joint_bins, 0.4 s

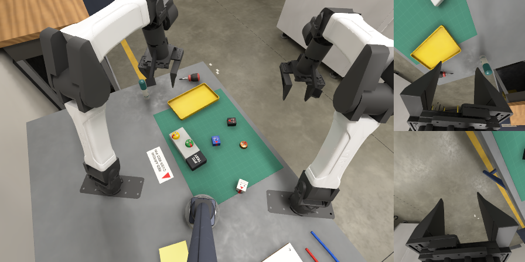R joints 0 25 76 80 88 -4, 398 -296 114, 0 3 -100, -7 100 3, 75. L joints 20 19 73 80 91 14, 382 175 155, 13 -3 -99, 11 99 -1, 75. Camera -92 7 631, 52 5 -85, 10 -100 0

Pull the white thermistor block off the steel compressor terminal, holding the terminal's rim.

128 128 128 128 128 128 255 177 128 123 131 127 165 255
